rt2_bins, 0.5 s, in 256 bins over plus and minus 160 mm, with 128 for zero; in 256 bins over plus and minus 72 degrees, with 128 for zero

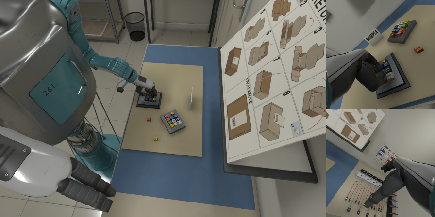R 471 -288 530, 0 0 -100, 100 0 0, 96, tips 15 -12 123, 21 106 124, 4 106 125. L 337 236 37, 1 0 -100, -93 -38 -1, 0, tips 17 -38 106, 19 -56 107, 6 -43 74. Base. Camera 628 -308 818, -20 52 -83, 95 32 -3

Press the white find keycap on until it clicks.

0 128 128 128 128 128 128 0 128 128 128 128 128 128 128 128 128 128 128 125 128 128 128 253 128 126 127 129 131 126 128 128 127 128 128 128
